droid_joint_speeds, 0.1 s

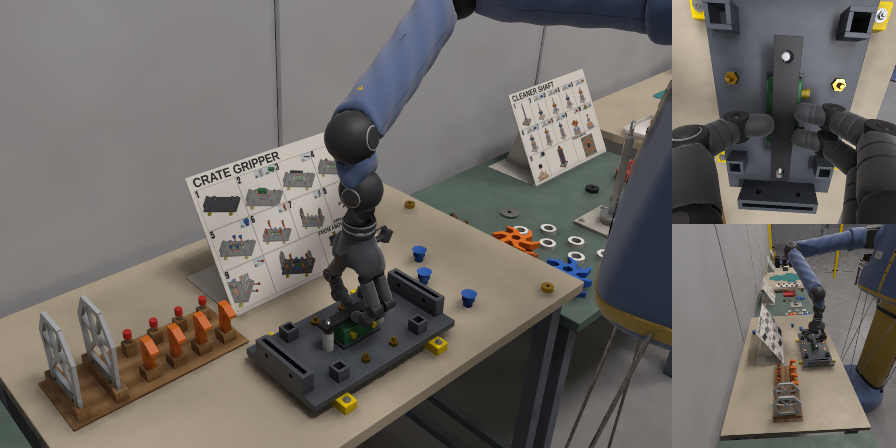R joints 86 16 -115 109 -68 -14 18, 596 29 89, 2 -2 -100, -96 27 -3, 19, tips 0 -22 158, 15 19 160, -15 20 160. Torso joints 919. Base. Camera 35 977 919, 47 -73 -50, -84 -55 1

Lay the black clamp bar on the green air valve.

[-0.04, -0.01, -0.02, -0.04, 0.02, -0.03, -0.03, 0.97, 0.000, 0.000, 0.000, 0.000, 0.000, 0.000, 0.000, 0.000, 0.000, 0.001, 0.000, 0.000, 0.00]
